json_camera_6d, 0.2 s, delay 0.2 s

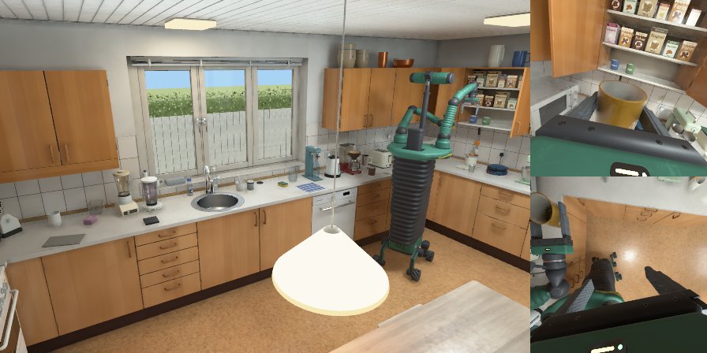R 1961 -612 3267, 0 95 30, 76 19 -62, 110. L 1971 -552 3583, 77 -7 64, 63 23 -74, 78. Base. Camera 1161, -1 -95 -30
{"right": {"position": [1.961, -0.612, 3.267], "rotation": [0.648, -0.233, 0.725, 0.762, 0.194, -0.618], "gripper": 0.110}, "left": {"position": [1.971, -0.552, 3.583], "rotation": [0.100, -0.970, -0.220, 0.633, 0.233, -0.738], "gripper": 0.078}, "base": [0.000, 0.000, 0.000]}

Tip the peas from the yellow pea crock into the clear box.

{"right": {"position": [1.960, -0.612, 3.265], "rotation": [0.648, -0.236, 0.724, 0.762, 0.194, -0.618], "gripper": 0.110}, "left": {"position": [1.971, -0.552, 3.582], "rotation": [0.100, -0.970, -0.221, 0.634, 0.234, -0.737], "gripper": 0.066}, "base": [-0.133, 0.004, 0.097]}
